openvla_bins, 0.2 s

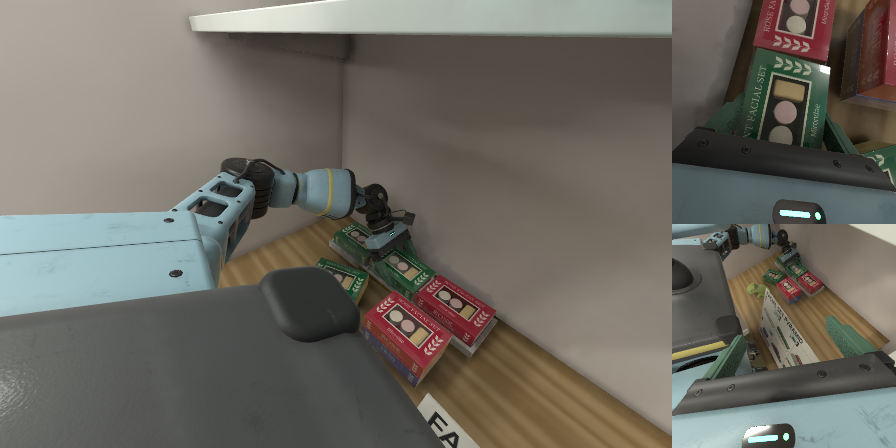R 256 180 -124, -21 -1 98, 96 -17 21, 110. L 177 122 694, 44 89 13, -76 44 -48, 95. Base. Head 59 37. Camera 560, 0 -80 -60

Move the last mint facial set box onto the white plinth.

128 128 128 128 128 128 255 129 132 133 113 126 130 194 128 128 128 128 128
